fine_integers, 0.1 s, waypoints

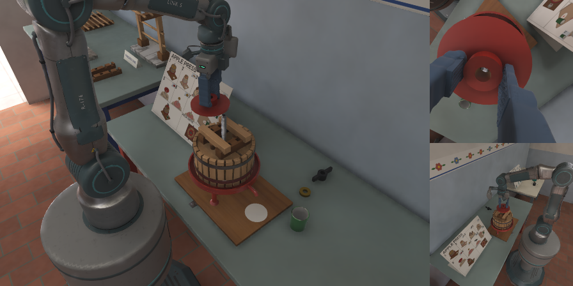R 419 53 369, 0 0 -100, 86 51 0, 43. Base. Camera -19 -646 904, 40 63 -66, 84 -55 -2
41853,5325,36934,15552,27262,47,4329,0,0,0

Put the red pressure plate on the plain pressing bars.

43523,1536,36807,14355,27928,45,3347,-5,4,1
